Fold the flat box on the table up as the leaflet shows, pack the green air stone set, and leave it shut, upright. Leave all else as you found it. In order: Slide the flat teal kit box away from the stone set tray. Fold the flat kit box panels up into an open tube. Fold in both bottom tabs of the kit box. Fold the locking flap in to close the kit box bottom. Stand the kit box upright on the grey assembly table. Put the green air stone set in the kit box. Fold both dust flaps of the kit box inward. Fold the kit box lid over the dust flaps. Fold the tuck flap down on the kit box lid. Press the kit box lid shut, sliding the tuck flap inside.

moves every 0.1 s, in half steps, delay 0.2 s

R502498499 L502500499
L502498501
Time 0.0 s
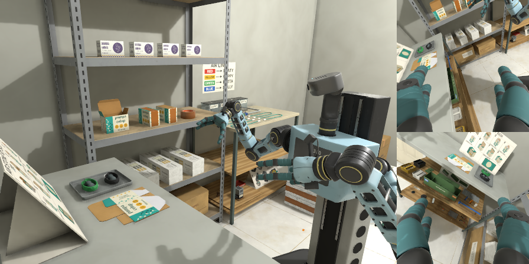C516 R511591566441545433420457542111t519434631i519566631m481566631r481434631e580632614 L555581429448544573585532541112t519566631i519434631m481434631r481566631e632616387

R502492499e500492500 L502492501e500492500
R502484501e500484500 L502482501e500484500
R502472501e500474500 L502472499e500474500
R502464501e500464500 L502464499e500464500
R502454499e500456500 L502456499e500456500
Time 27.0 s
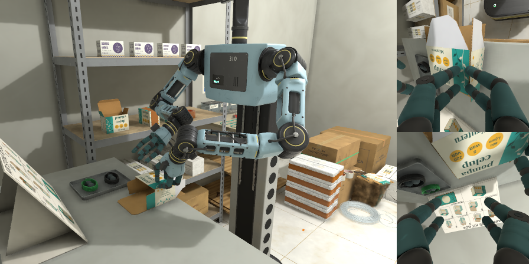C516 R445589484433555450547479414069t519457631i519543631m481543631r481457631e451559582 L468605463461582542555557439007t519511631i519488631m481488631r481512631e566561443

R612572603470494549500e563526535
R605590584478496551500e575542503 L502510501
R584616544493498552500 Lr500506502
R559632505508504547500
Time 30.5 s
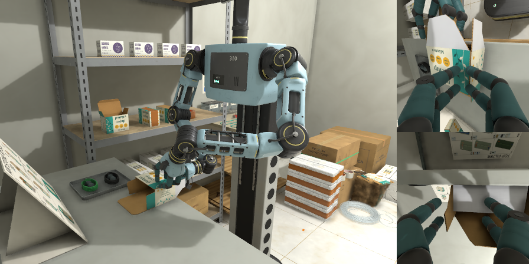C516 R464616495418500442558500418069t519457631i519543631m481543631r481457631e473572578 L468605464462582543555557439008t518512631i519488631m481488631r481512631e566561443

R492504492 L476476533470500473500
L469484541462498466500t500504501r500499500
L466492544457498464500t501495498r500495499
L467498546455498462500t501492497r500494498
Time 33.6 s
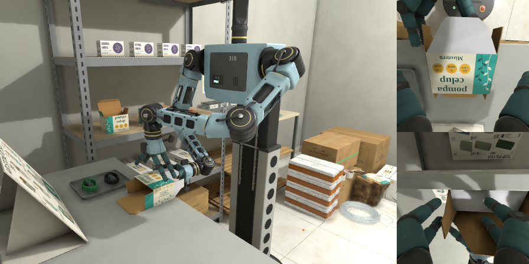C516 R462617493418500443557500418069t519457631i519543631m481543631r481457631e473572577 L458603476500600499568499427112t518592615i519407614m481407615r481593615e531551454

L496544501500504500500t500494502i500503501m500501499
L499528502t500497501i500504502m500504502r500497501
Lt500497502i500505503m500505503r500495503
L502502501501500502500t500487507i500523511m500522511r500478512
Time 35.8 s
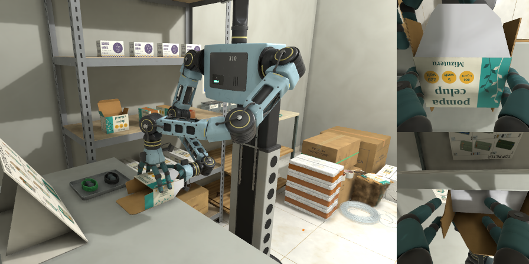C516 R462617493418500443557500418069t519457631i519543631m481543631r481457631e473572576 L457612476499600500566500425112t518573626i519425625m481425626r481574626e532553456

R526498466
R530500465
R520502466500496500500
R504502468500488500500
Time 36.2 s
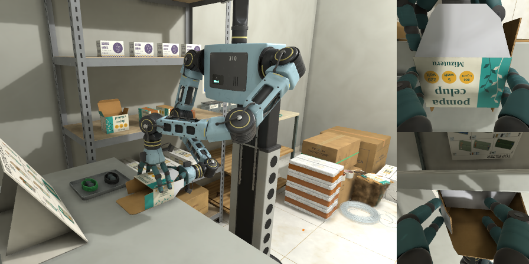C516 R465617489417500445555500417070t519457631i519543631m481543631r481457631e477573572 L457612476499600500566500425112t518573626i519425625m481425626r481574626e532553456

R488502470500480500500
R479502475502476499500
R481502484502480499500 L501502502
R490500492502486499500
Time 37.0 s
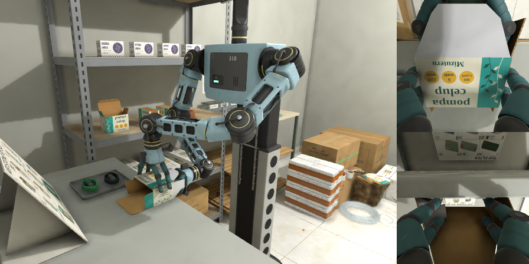C516 R465618482425500434566500425070t519457631i519543631m481543631r481457631e474572571 L457612476499600500566500425112t518573626i519425625m481425626r481574626e531553456

R590484553493500506500e533510516
R583470524486500516500
R568466492476500525500
R552470468473502530500 Li500518507r500481507
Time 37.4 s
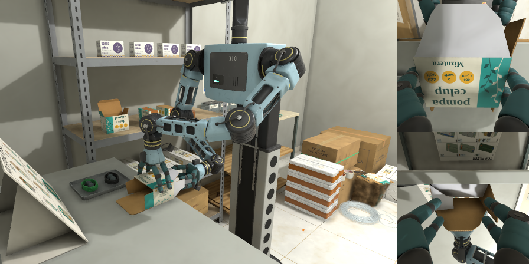C516 R478616492426499433567500426070t519457631i519543631m481543631r481457631e477573576 L457612476499600500566500425112t518573626i519425625m481425626r481574626e531553456

R528478456474502527500
R498486451482500519500
R477488460490500511500
R471482477
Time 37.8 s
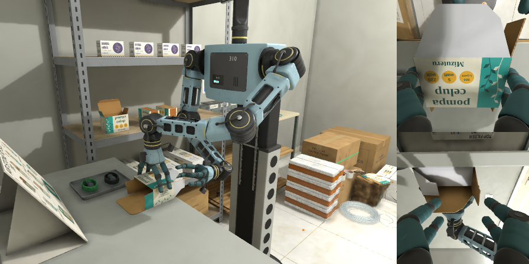C516 R485611487427478436566500425070t519457631i519543631m481543631r481457631e486575568 L457612476499600500566500425112t518573626i519425625m481425626r481574626e531553456

R475480498
R474482517
R470488528
R465492534
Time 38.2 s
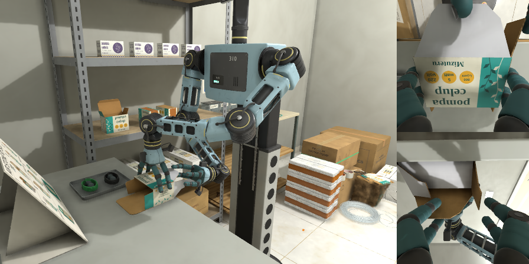C516 R481608483427474436566500425070t519457631i519543631m481543631r481457631e485574564 L457612476499600500566500425112t518573626i519425625m481425626r481574626e531553456

R464498528
R465502515
R465510501
R466516490
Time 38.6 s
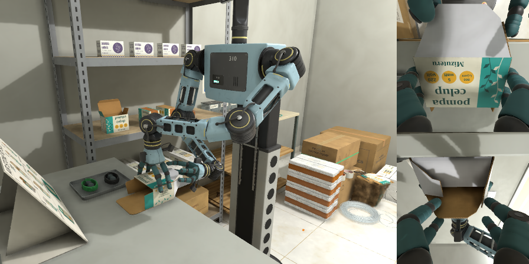C516 R475607488428474436566500425070t519457631i519543631m481543631r481457631e479574570 L457612476499600500566500425112t518573626i519425625m481425626r481574626e531553456

R469520483
R472518478
R477512481
R486506487 Lt500486505i500517506m500523507r500482506
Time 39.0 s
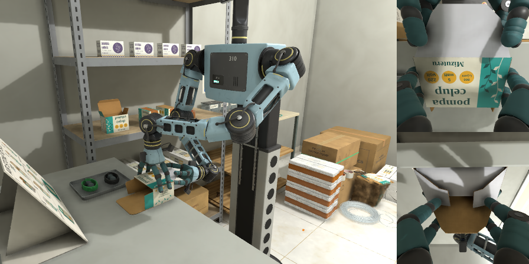C516 R470610487428474436566500425070t519457631i519543631m481543631r481457631e477573569 L457612476499600500566500425112t518573626i519425625m481425626r481574626e531553456

hold
hold
hold
hold
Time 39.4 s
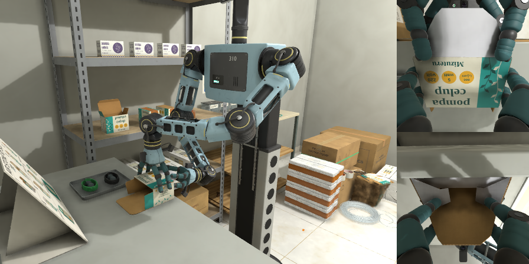C516 R467611484428474436566500425070t519457631i519543631m481543631r481457631e478573567 L457612476500600500566500425112t518573626i519425625m481425625r481574626e531553456

hold
R508508506
R513516511
R513522511
R508522508
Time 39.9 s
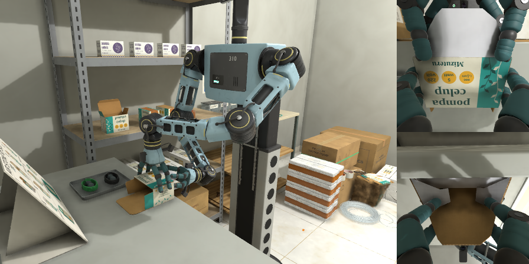C516 R467611484428474436566500425070t519457631i519543631m481543631r481457631e478573567 L457612476500600500566500425112t518573626i519425625m481425625r481574626e531553456

R503522503502500499500
R499520498505500497500
R494516491512500489500
R486512485518500481500
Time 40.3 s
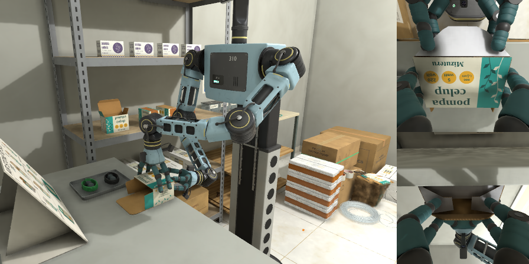C516 R469615486428474436566500425070t519457631i519543631m481543631r481457631e481574566 L457612476500600500566500425112t518573626i519425625m481425625r481574626e531553456

R476506479523500475500
R471502477522500474500e456490520
R476498479517500479500
R488496487512498484500
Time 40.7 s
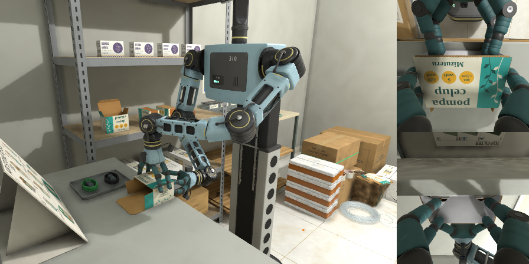C516 R467618484426486434566500425070t519457631i519543631m481543631r481457631e479573568 L457612476500600500566500425112t518573626i519425625m481425625r481574626e531553456

hold
R502498501
R524498521502500499500
R549498543
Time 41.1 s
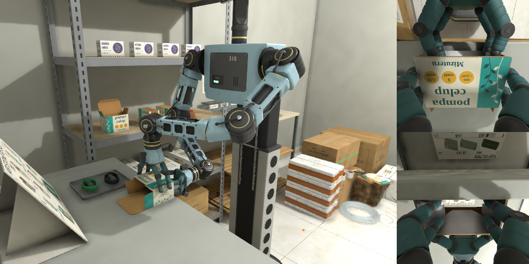C516 R463618481425499434566500425070t519457631i519543631m481543631r481457631e473572570 L457612476500600500566500425112t518573626i519425625m481425625r481574626e531553456

R573494564 Lm500524508r500483506
R580494570
R562494554
hold
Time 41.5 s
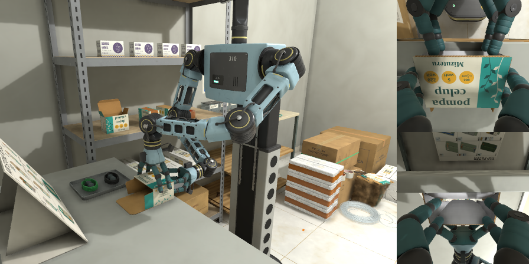C516 R468618485425500433567500425070t519457631i519543631m481543631r481457631e475573574 L457612476500600500566500425112t518573626i519425625m481425625r481574626e531553456

R513498511
hold
hold
hold
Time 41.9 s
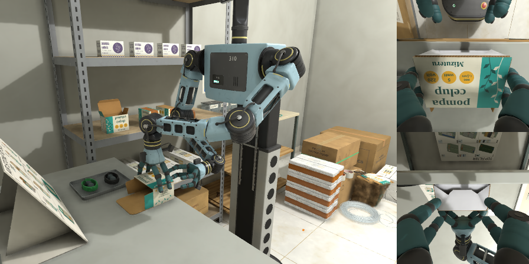C516 R477617493425500433567500425070t519457631i519543631m481543631r481457631e477573577 L457612476500600500566500425112t518573626i519425625m481425625r481574626e531553456

hold
hold
hold
hold
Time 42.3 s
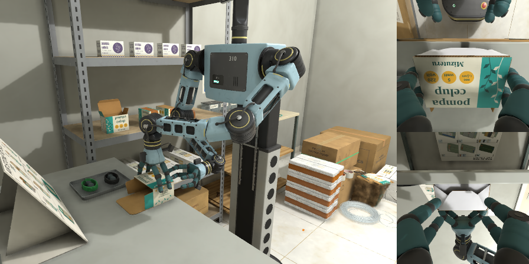C516 R477617493425500434566500425070t519457631i519543631m481543631r481457631e478573577 L457612476500600500566500425112t518573626i519425625m481425625r481574626e531553456

hold
hold
hold
hold
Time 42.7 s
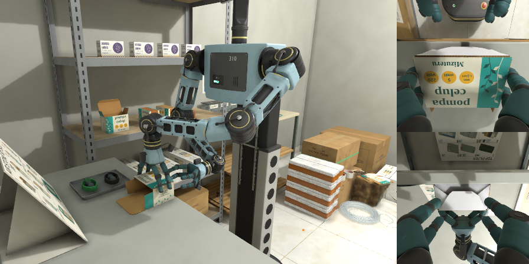C516 R477617493425500434566500425070t519457631i519543631m481543631r481457631e478573577 L457612476500600500566500425112t518573626i519425625m481425625r481574626e531553456

R482494519498508494500t500492500i500508500m500508500r500492500
R461488541497516490500
R430480572498528484500e462482553
R405472595497538480500e454472568
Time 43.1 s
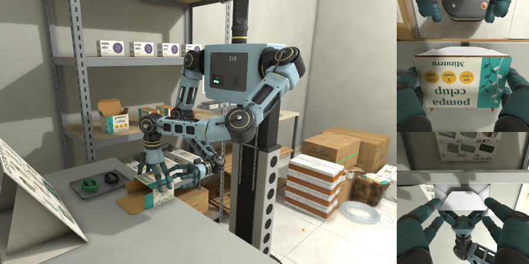C516 R476617494425500434566500425072t519456631i519544631m481544631r481456631e477573578 L457612476500600500566500425112t518573626i519425625m481425625r481574626e531553456

R385468607498544476500e444462579
R374462603501544471500e441452582 L502498499
R362454571509536464500e426440573 L502488499494500508500i500516506m500525508r500484506
R351444533520524458500 L502476499484500519500
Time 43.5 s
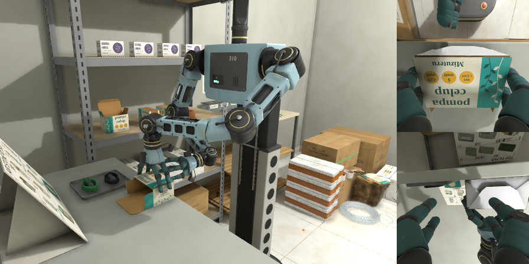C516 R462613507415509449551493414085t519449631i519551631m481550631r481449631e470569588 L457612476500600500566500425112t518573626i519425625m481425625r481574626e531553456

R349436484529508453500 L502466499473500532500
R354432449534494450500 L504466499463500541500
R363436428536482447500 L504474501459500548500
R371444424538476447500e417426474 L504484501455500551500
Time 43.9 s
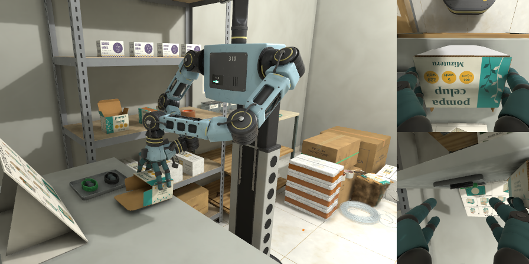C516 R441608516411529464535491407085t519449631i519551631m481550631r481449631e457558599 L457610476494600495566500425112t518573626i519425625m481425625r481574626e534554454

R382460430537472445500 L503490503456500553500
R395478439538470447500 L503494503454500553500
R408496450538466447500 L502496501454500553500
R420510455536464447500 L504498501454500551500
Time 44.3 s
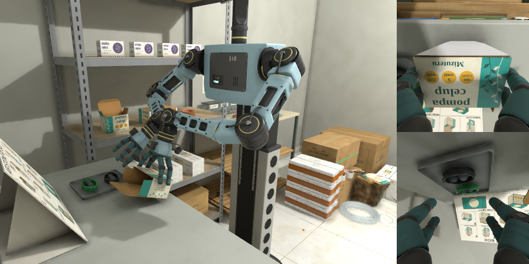C516 R419599505427560467542500409085t519449631i519551631m481550631r481449631e444547596 L456606475469591472566500425112t518573626i519425625m481425625r481574626e540556451

R425518458536462447500 L505504503455500551500
R432524460534462448500 L505508503454500553500e506514521
R443520465528466456500 L505514503454500553500e499516529
R460516473522474465500 L505516503454500553500e493516537
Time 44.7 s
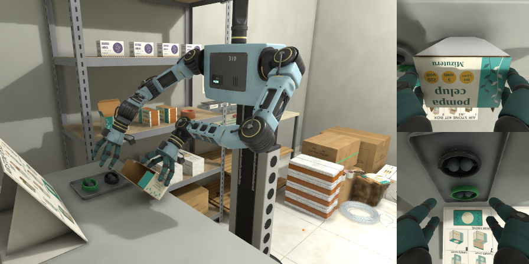C516 R402600496458587473561504421085t519449631i519551631m481550631r481449631e437541586 L456605474443564449567500425112t518573626i519425625m481425625r481574626e544559452

R477508483513482480500 L505516503454500553500
L505516505455500551500
L510524508462500543500
L513532511470502535500
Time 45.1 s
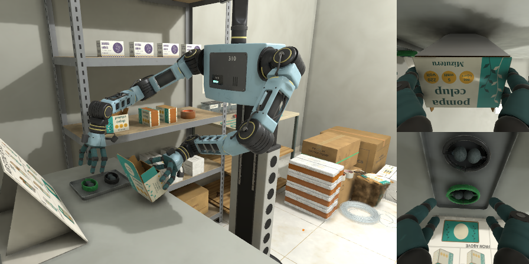C516 R394604491483597481573500432085t519449631i519551631m481550631r481449631e434539571 L456607474429530436567500426112t518573626i519425625m481425625r481574626e543562458

L518538512481502522500
L518538512t500486506m500526509r500485506
L515530510
L512522507
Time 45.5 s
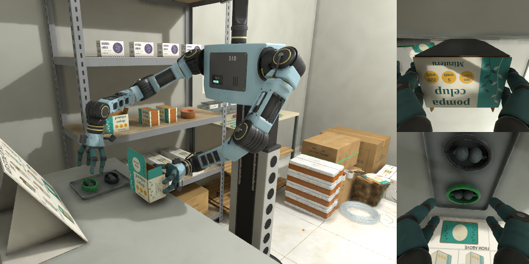C516 R393604491484597482575500433085t519449631i519551631m481550631r481449631e434539570 L457610476426503433567500426112t518573626i519425625m481425625r481574626e542565468

L508512506
L505506503
hold
hold
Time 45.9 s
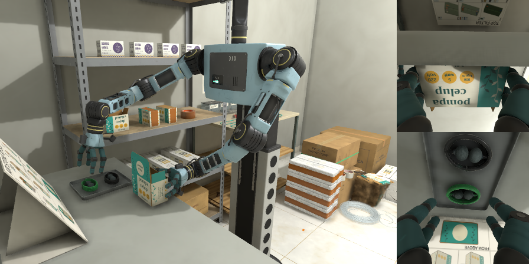C516 R393604491484597482575500433085t519449631i519551631m481550631r481449631e434539570 L459615477425499434566500425112t518574626i519425625m481426626r481574626e542567473

Li500514506
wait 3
R504498499
hold
hold
R503510497505504495500
R500526494510508489500
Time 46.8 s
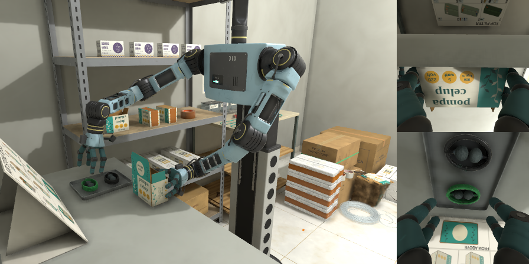C516 R393604491484597482574500433085t519449631i519551631m481550631r481449631e434539570 L459615478425500434566500425112t518574626i519425625m481426626r481574626e542567473

R497548488516514483500
R494564485522518480500
R496568486520516482500
R500566492515510486500
